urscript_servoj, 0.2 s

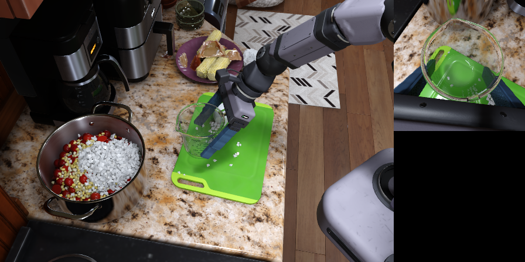R joints -15 23 119 60 32 82, 458 236 100, 18 53 -83, 89 -44 -9, 102. Torso joints 879. Camera -17 589 910, 49 -35 -80, -57 -82 0
servoj([-0.2569, 0.3977, 2.0824, 1.0507, 0.5667, 1.4244])
rq_move(51)
set_torso([0.879])

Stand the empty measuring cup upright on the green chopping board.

servoj([-0.2593, 0.4327, 2.1405, 1.1893, 0.4709, 1.2049])
rq_move(69)
